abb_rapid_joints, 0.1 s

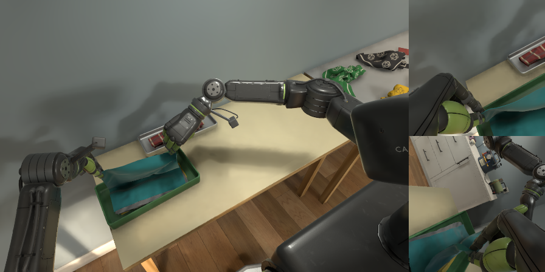R joints 82 13 -85 68 127 -52 -88, 521 117 932, 24 40 -88, -49 83 25, 0, tips 12 39 125, 17 50 125, 7 45 63, -10 43 56, -22 41 51. L joints 50 61 -35 98 70 -72 29, 540 331 949, -2 -24 -97, -100 1 2, 0, tips 13 -43 125, 18 -52 126, 7 -45 63, -10 -43 56, -22 -42 51. Torso joints 377. Base. Camera 53 259 1515, 59 -32 -74, -50 -87 -2
T_ROB_R: MoveAbsJ [81.8,13.1,-85.5,68.0,127.3,-52.0,-88.0], vmax, fine, tool0;
T_ROB_R: g_MoveTo 0.0;
T_ROB_R: Set_thumb [12.5,38.8,125.2];
T_ROB_R: Set_index [16.8,50.5,125.2];
T_ROB_R: Set_middle [6.6,44.9,62.8];
T_ROB_R: Set_ring [-9.7,43.2,55.8];
T_ROB_R: Set_little [-21.9,41.4,51.2];
T_ROB_L: MoveAbsJ [50.5,61.0,-35.5,97.5,69.5,-71.9,29.1], vmax, fine, tool0;
T_ROB_L: g_MoveTo 0.0;
T_ROB_L: Set_thumb [13.3,-43.0,125.0];
T_ROB_L: Set_index [18.5,-51.8,125.9];
T_ROB_L: Set_middle [6.6,-44.9,62.9];
T_ROB_L: Set_ring [-10.0,-43.0,55.9];
T_ROB_L: Set_little [-22.0,-42.0,50.6];
Set_torso [376.9];
Set_base [0.0,0.0,0.0];

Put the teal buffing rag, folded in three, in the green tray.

T_ROB_R: MoveAbsJ [81.4,14.9,-86.5,73.0,125.2,-48.8,-86.0], vmax, fine, tool0;
T_ROB_R: Set_thumb [15.7,52.4,120.9];
T_ROB_R: Set_index [18.7,37.9,121.4];
T_ROB_R: Set_middle [6.6,44.2,63.3];
T_ROB_R: Set_ring [-9.9,42.8,55.8];
T_ROB_R: Set_little [-21.3,40.6,51.6];
T_ROB_L: MoveAbsJ [47.2,63.6,-34.6,101.2,68.8,-69.1,31.2], vmax, fine, tool0;
T_ROB_L: Set_thumb [15.9,-55.7,120.7];
T_ROB_L: Set_index [19.3,-37.8,120.3];
T_ROB_L: Set_middle [6.6,-44.4,63.2];
T_ROB_L: Set_ring [-10.2,-42.5,56.2];
T_ROB_L: Set_little [-21.3,-41.3,51.0];
Set_base [0.0,-0.2,0.0];
